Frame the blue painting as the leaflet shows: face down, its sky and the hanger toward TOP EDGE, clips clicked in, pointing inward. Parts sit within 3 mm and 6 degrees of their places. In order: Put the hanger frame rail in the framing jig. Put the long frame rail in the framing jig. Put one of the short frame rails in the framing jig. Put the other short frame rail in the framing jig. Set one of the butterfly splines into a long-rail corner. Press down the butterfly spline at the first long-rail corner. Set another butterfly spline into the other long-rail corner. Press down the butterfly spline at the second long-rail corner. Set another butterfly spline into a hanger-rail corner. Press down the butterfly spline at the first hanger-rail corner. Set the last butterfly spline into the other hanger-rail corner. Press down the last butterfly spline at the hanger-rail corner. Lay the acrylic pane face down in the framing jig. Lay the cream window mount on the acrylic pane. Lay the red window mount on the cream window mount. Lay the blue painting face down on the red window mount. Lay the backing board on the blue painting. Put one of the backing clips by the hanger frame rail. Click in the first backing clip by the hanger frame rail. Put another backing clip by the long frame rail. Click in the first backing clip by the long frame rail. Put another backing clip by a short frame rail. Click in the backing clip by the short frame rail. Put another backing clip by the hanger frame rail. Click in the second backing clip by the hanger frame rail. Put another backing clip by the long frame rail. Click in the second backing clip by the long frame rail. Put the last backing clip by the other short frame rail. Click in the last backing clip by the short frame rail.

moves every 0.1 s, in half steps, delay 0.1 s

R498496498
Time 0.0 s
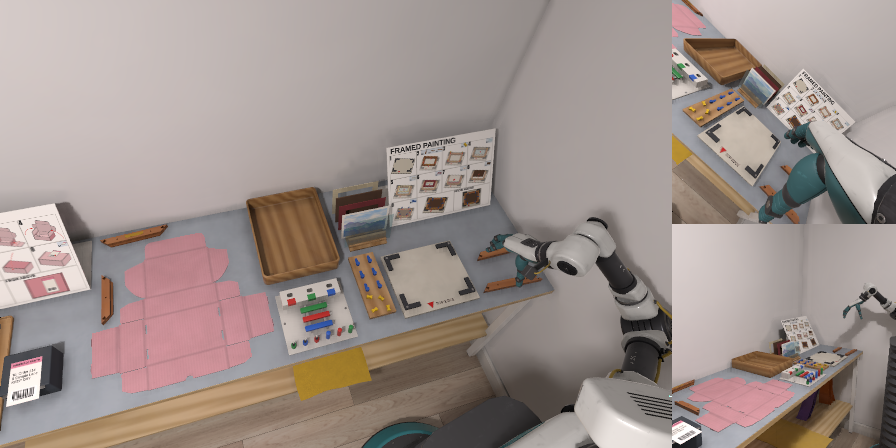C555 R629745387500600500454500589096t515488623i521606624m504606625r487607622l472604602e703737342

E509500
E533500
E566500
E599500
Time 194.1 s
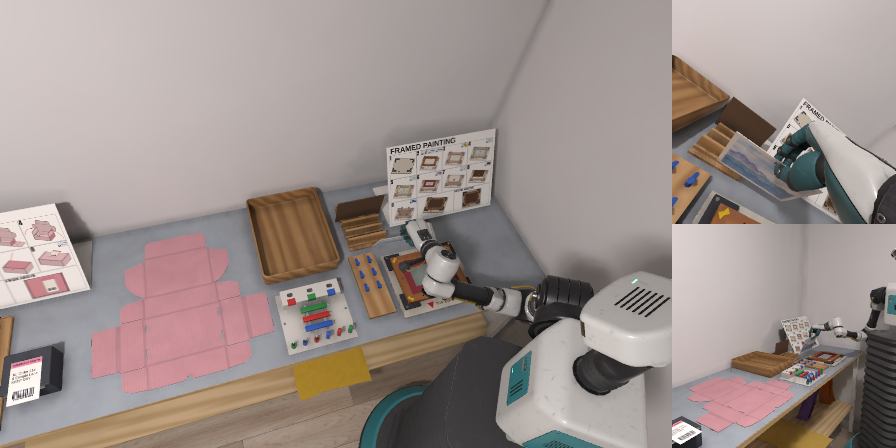C555 R576784432488587549474450583000t515541624i524553625m506553625r491540559l479540553e663779370

R591524430529500506500r499501499l500501499
R573520444523500505500
R549516462515500502500
R528510478509500501500r500501499l500500499
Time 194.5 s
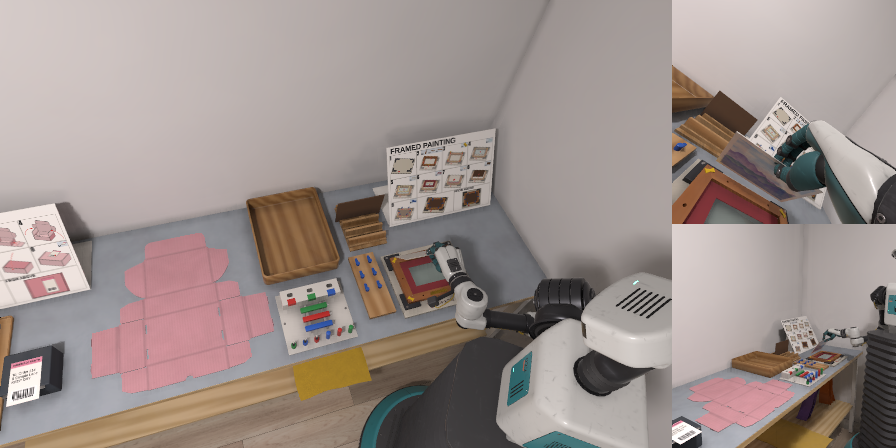C555 R596788418485574565478433571000t515541624i524553625m506553625r490541557l478541552e687770353

R513506487504500500500
R504502493
R502500497
hold
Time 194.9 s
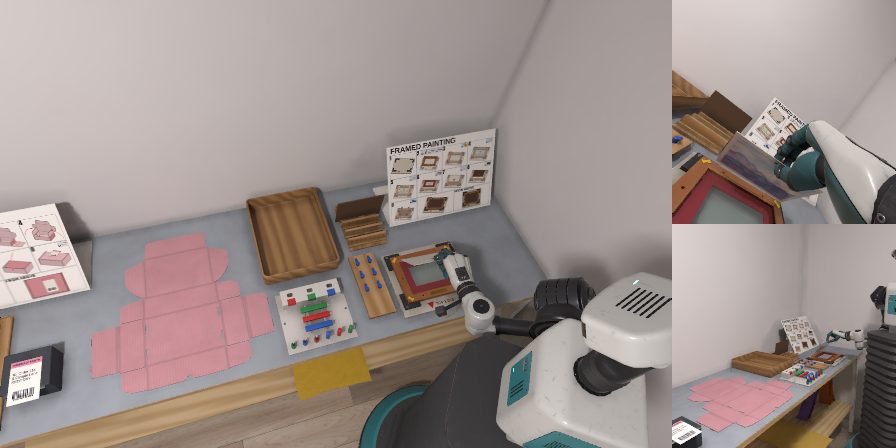C555 R600790415484571569479430568000t515541624i524553625m506553625r490542556l478541551e691767350

hold
hold
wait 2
R494500499
R493500500
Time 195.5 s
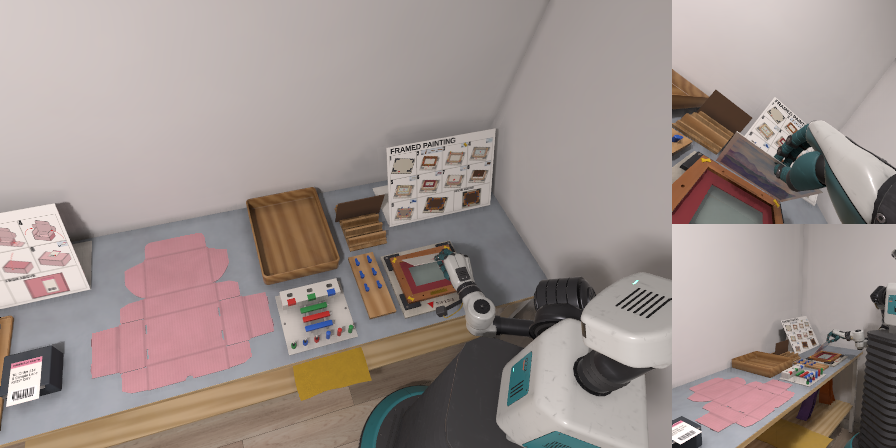C555 R600790415484571569478430568000t515541624i524553625m506553625r490542556l478541551e691766350

hold
hold
hold
R496512495504500498500
R495526492506498494500
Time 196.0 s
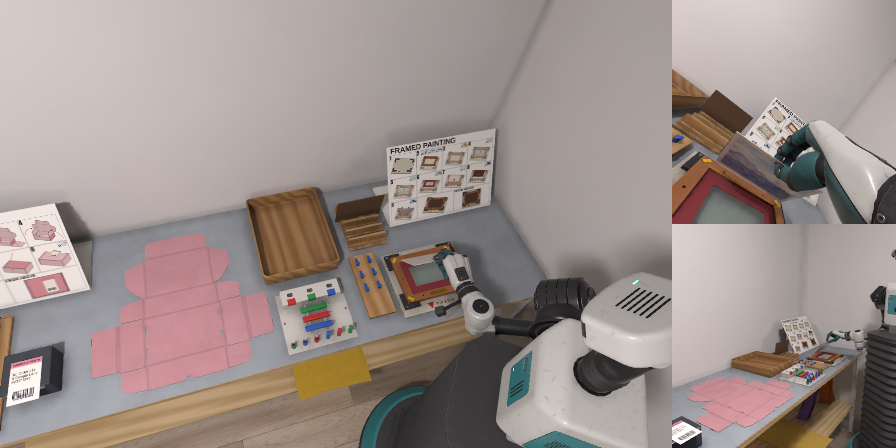C555 R600790415484571569478430568000t515541624i524553625m506553625r490542556l478541551e691767350

R496526495
R497518498
R498510499
R497502498
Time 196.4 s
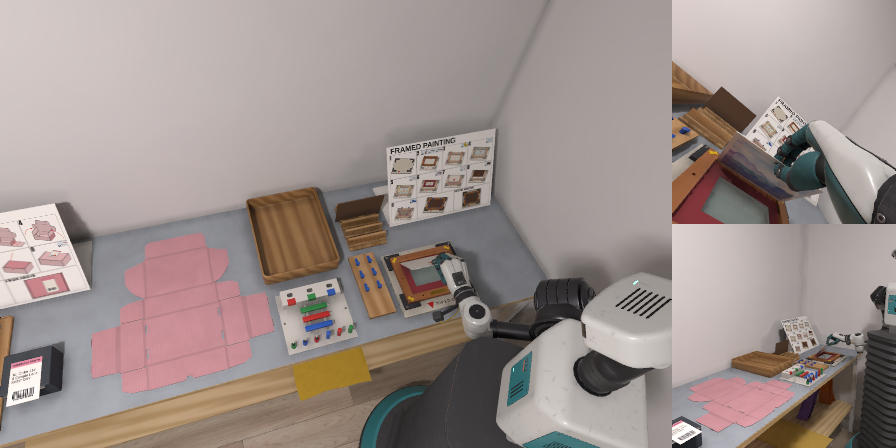C555 R600795415485570570476428566000t515541624i524553625m506553625r490542556l478541551e689768347

R492498497
R489498498
R500502504497494505500
R513506510495490511500
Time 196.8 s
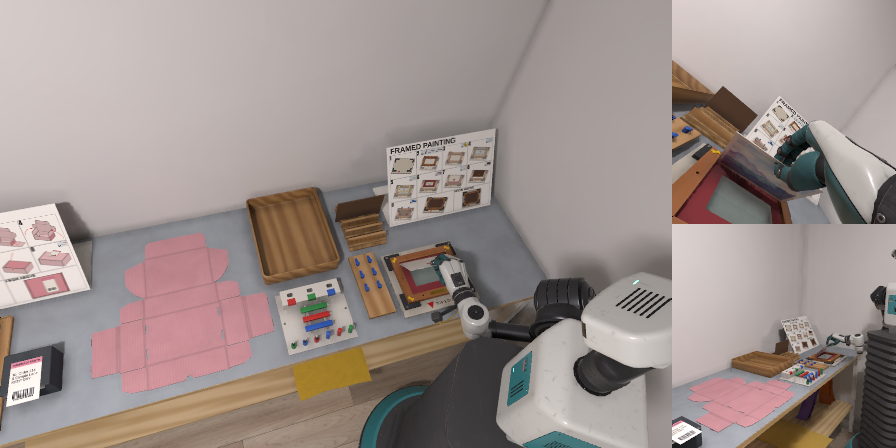C555 R599796414485570570476429566000t515541624i524553625m506553625r490542556l478541551e688769346

R514510504493494507500
R508512491491500499500
R503518480492502495500
R502526478489502495500t500510496r500501500
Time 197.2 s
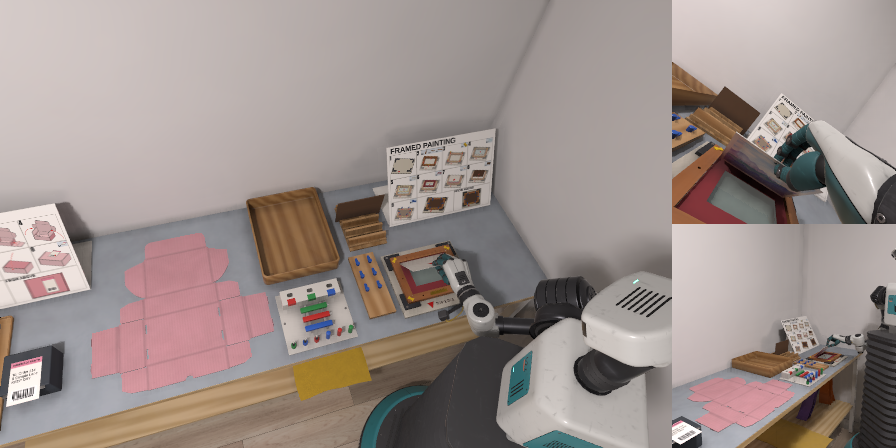C555 R601799415479572566476431569000t515541624i524553625m506553625r490542556l478541551e693764351

R502530482487500494500
R502530489487500494500
R501528491486502496500
R500528493486502496500
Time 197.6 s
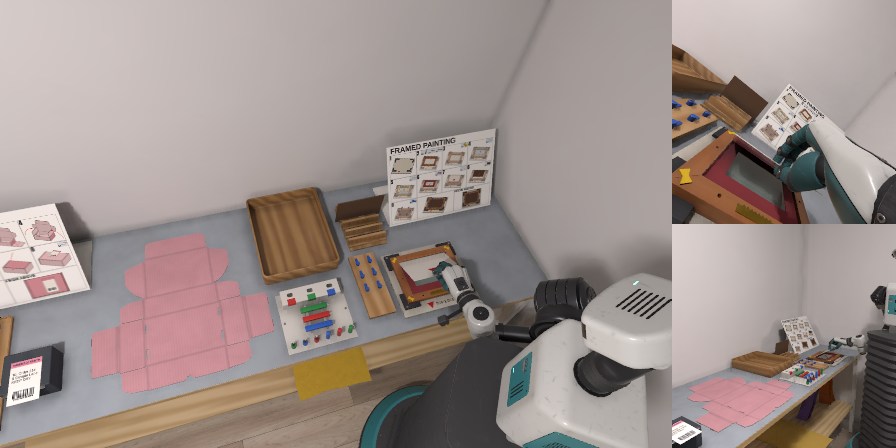C555 R602805411483579559474438574000t515539624i524553625m506552625r490543556l478541551e692766345

R500532493489500495500
R500532493490500496500i499499500m500496499
R498522496
R497508501497500498500
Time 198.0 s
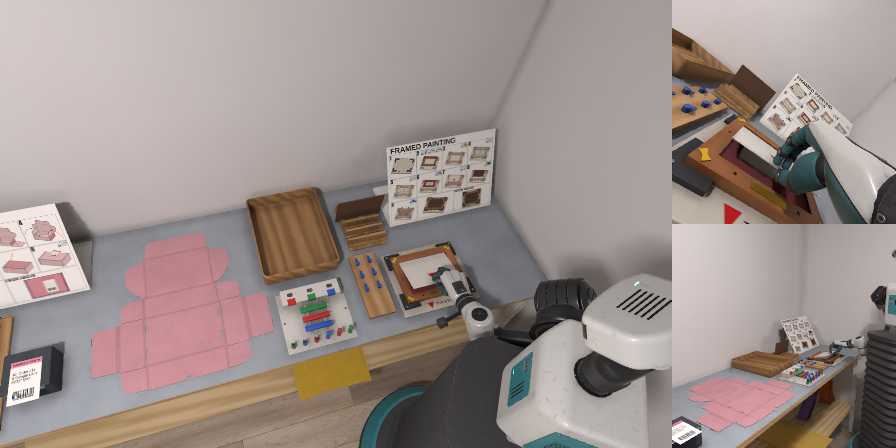C555 R603812409485583553474445579003t515534625i523551624m506553624r490543556l478541551e691767342

R497502501
hold
Rt500514496m500497499
R496498502494500499500t500505499m500499500
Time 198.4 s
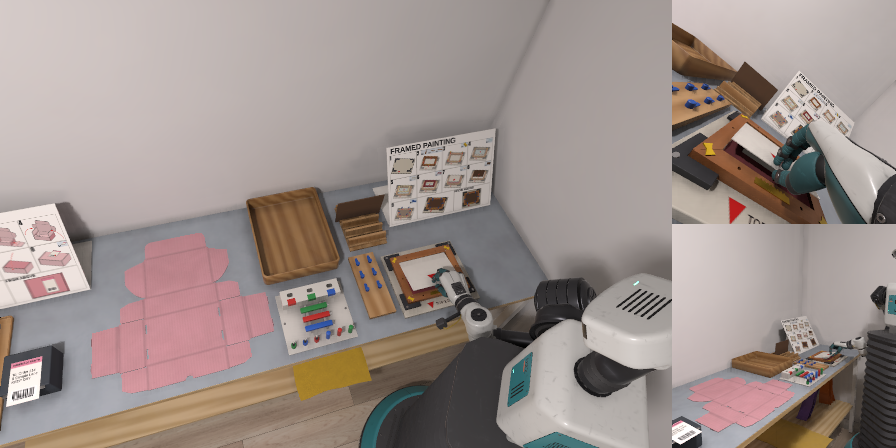C555 R603813409486584553473446579004t515533626i522551625m506553624r490543556l478541551e691767341

R496496502489500495500t500499500i500501500m500501500
R497494505481500493500t500497500i500503500m500503500
R495494508475500491500t500496499i500506500m500506500
R496496507472500492500t500493499i501513501m500513501r500498503l500499504
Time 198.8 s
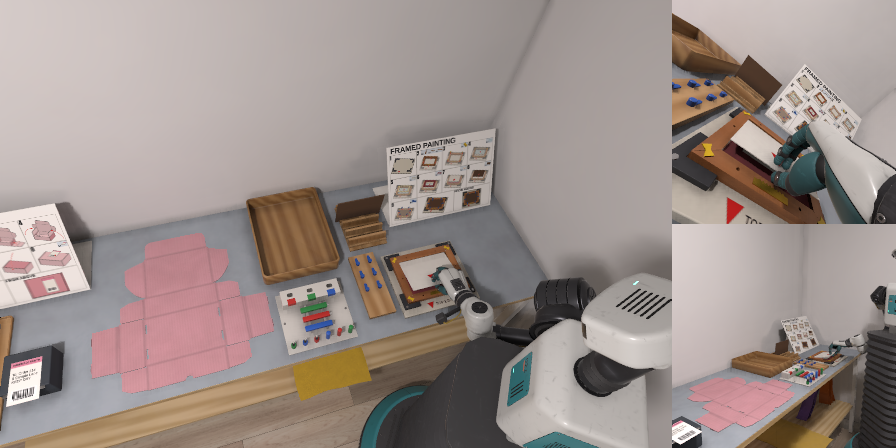C555 R603813409489589544472455585009t515529626i522553624m506554624r490543556l478541551e691767343

R496498502473500490500t500495498i501516501r500497504l500499503
R497498498475500491500t500498499i501511501r500499505l501498506
R498498496478500493500t500501499i500503500r500499503l501500503
R500496493487500494500t500503500i500499500l500500503
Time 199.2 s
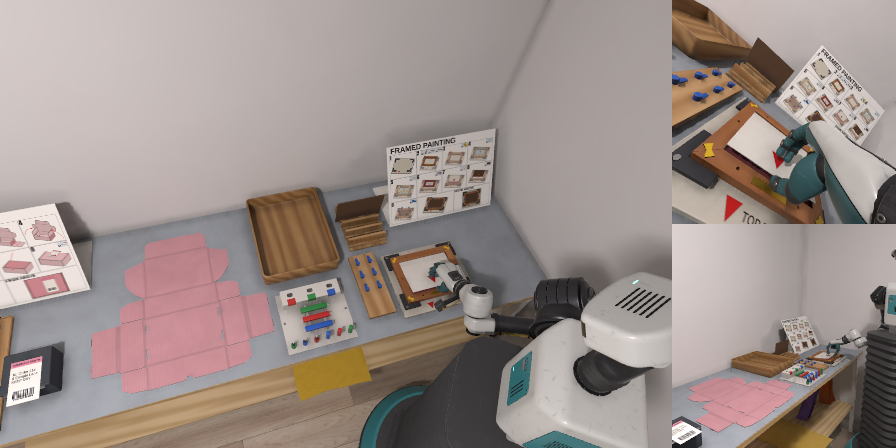C555 R603813409494597525469475592028t515525624i523568625m506566625r490541561l478540555e690767351

R502490489r500500502l500500502
R503476495m501500500r500500502
R507464504
R509468524r500500502l500500501
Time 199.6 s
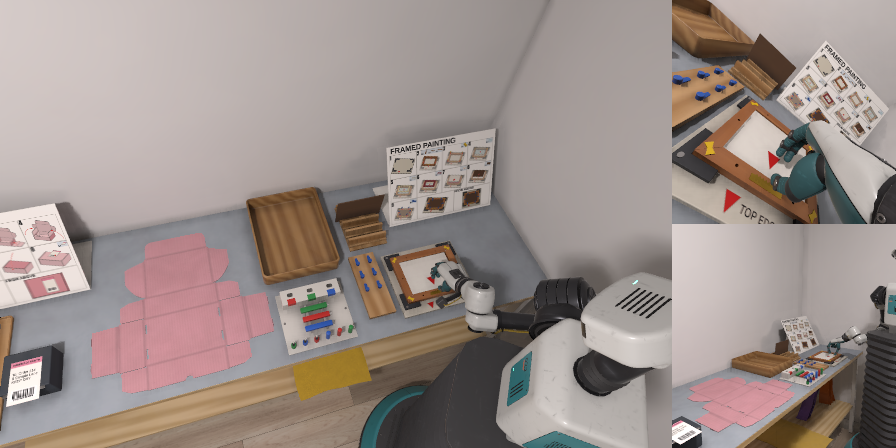C555 R604810408496598521469478593025t515527624i523567625m506566625r490541563l478540558e691766354

R508478536r500500502
R503488525r500500502
Rr500500502l501500501
hold
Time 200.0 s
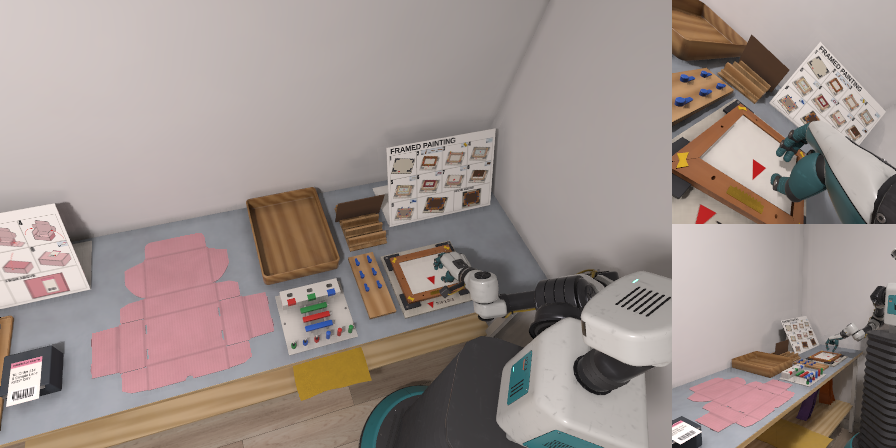C555 R606806414496598521469479593024t515527624i523567625m507566625r490540565l478540559e695753375

Rl501499501
hold
hold
hold
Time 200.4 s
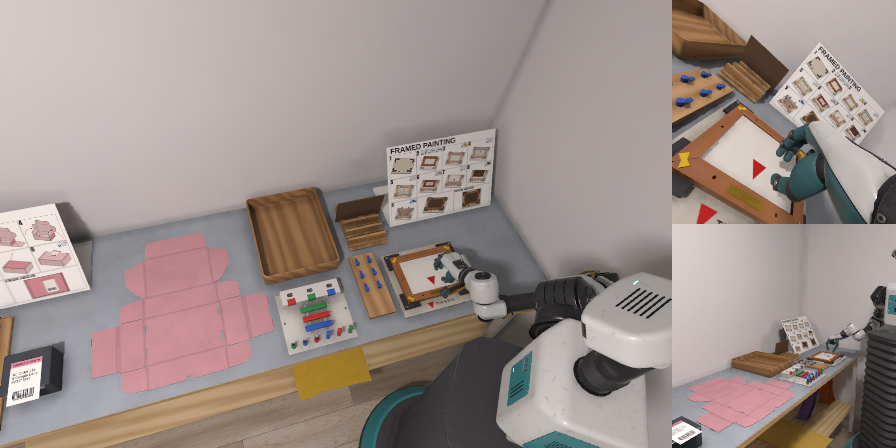C555 R606806413496598521469478593024t515527624i523567625m507566625r490540566l479539560e695753374

hold
R497498498
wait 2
R470466510t500502500
R444438522502500501500t500506498i500497499m499497499r500500499l500500499
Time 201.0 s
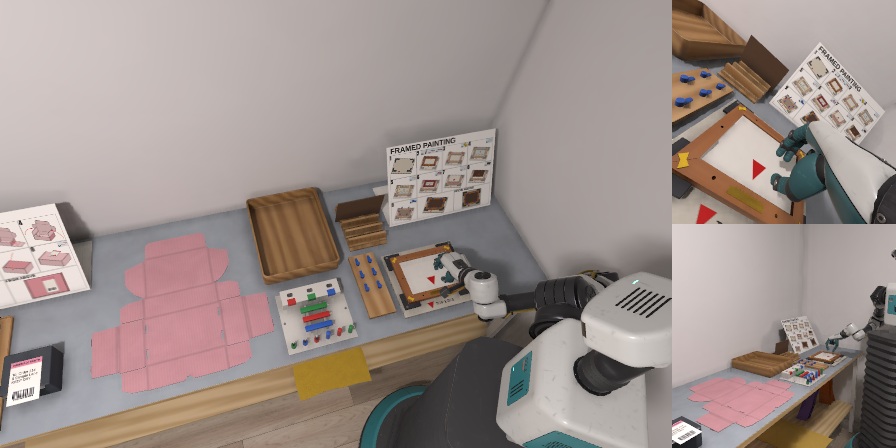C555 R606806414496598521469478593024t515527624i523567625m507566625r490540566l479539560e695753374

R424448531503502502500t500501500i500499500m499500500
R415470534504502500500t500505499i500498500m500498500
R408482534504500500500t501507498i500497499m500497499r500500497l500500498
R398482538505500503500t501510498i500495499m500495499l501500497
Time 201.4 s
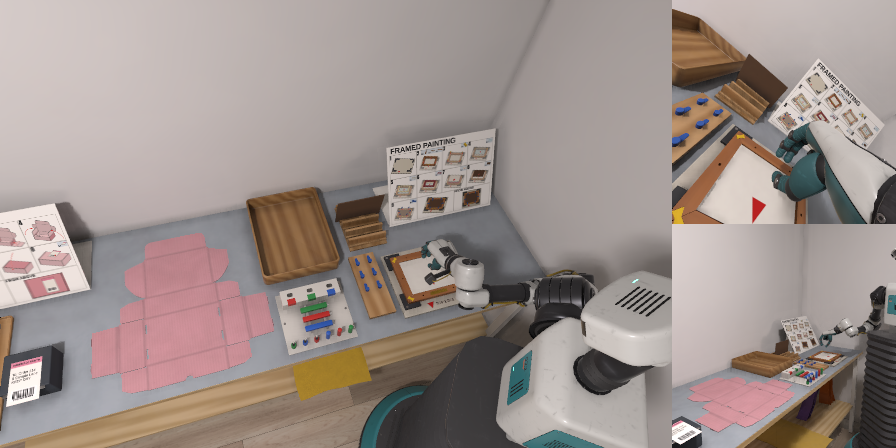C555 R591797420495597523470477593020t515530624i523565625m506565625r490540565l479539559e680766377

R392480545t500497501i500501500m500501500r500500501l500500501
R391480550503500502500t500498501i500500501m500500501r500500502l500500501
R400478562500500500500t499494502i500503501m500502501r500500503l500500502
R416476582491500499500t500502500i500499500m500498500r499500500
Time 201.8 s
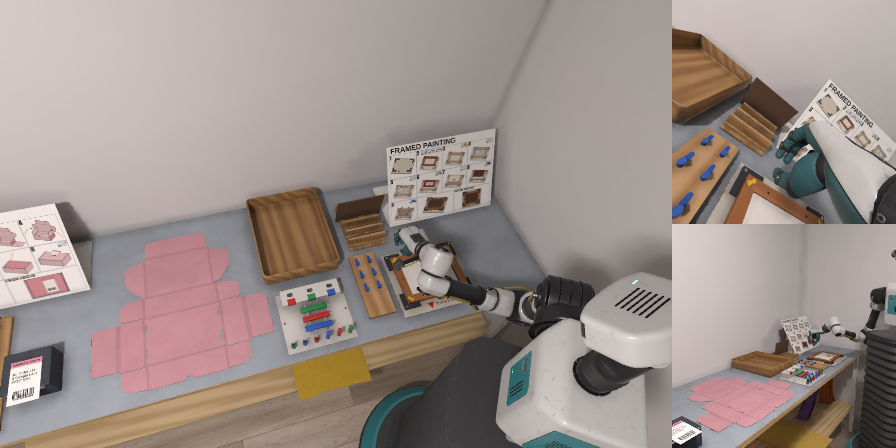C555 R569793430494597525470474592015t515534623i523563625m506564625r490540565l479539559e651781372

R431474599483502497500t500499500i501500500m501500500r500500501
R443476606479502496500t500504499i500497499m500498499r500500499
R447474608477502495500t500499500i500501500m500501500r500500501
R449474608480502495500t500504500i499499500m500498500r500500499l500500499
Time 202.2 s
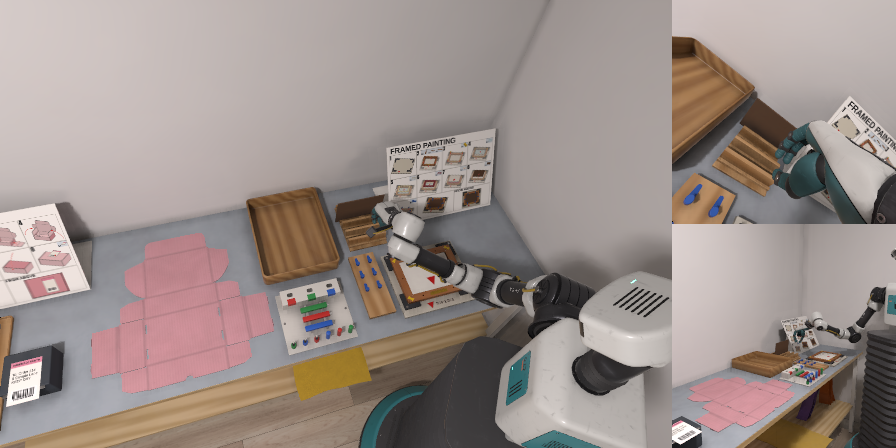C555 R552789450497599513470486594014t515534624i524563625m507563625r490540566l479539559e629775387

R455478602483502497500t500507498i499497499m500497499r500500497l500500497
R465486594t501508498m500496499l501500497
R472490591497500501500t500495501i501500501m500501501r500500501l500500501
R485504566r500500502l500500502
